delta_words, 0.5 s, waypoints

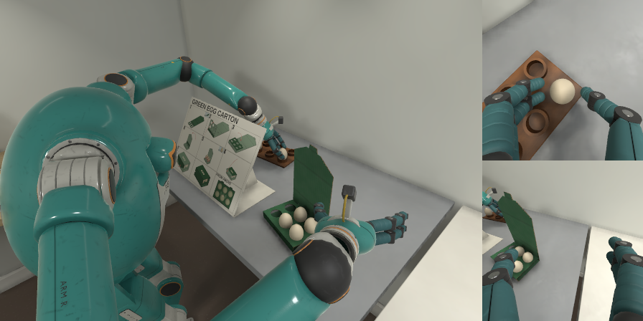R 200 390 401, 52 37 77, 85 -15 -50, 126, tips 0 -75 145, 12 74 147, -12 74 146. L 128 590 983, 55 84 -4, -8 1 -100, 52, tips 0 35 145, 12 -34 146, -12 -34 146. Base. Camera 644, -3 54 84, 100 6 0

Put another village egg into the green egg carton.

R right 0t500499500i500500500m500500500 L down 1 tipaway 0 close 11t500494500i500507500m500507500 B500500500
